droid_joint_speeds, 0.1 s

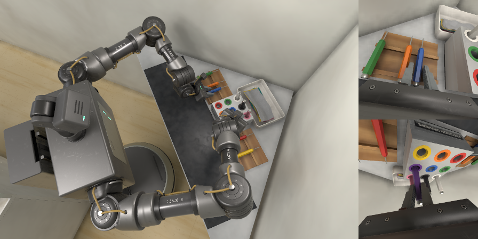R joints 104 20 -117 101 -37 -26 -42, 659 -61 950, 63 32 -71, -45 89 0, 16. L joints 85 23 -106 106 -63 -54 165, 615 147 843, 71 -1 -71, -1 -100 0, 25. Torso joints 693. Base. Camera 308 -351 1969, 8 35 -93, 93 -37 -6

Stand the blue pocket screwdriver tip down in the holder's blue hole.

[-0.09, 0.00, -0.04, -0.02, 0.09, -0.06, -0.07, 0.91, -0.12, 0.03, 0.17, -0.02, -0.07, -0.06, -0.09, 0.77, -0.012, 0.000, 0.000, 0.00]
